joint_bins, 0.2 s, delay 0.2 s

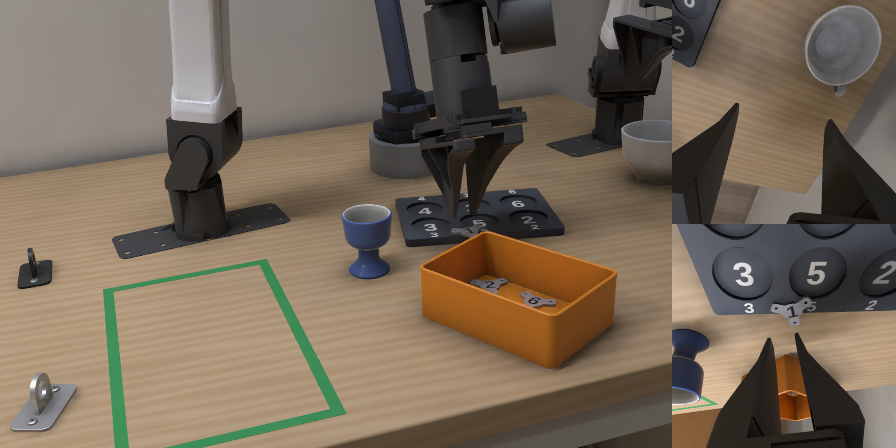R joints 54 5 116 50 108 61, 251 -65 845, 33 -6 -94, 15 99 -1, 20. L joints 28 7 91 87 90 28, 266 169 954, -7 4 -100, -1 100 4, 75. Camera 945 -476 1178, -86 33 -40, 39 92 -7

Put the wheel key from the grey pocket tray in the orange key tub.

128 129 131 125 128 128 68 128 128 128 128 128 128 255
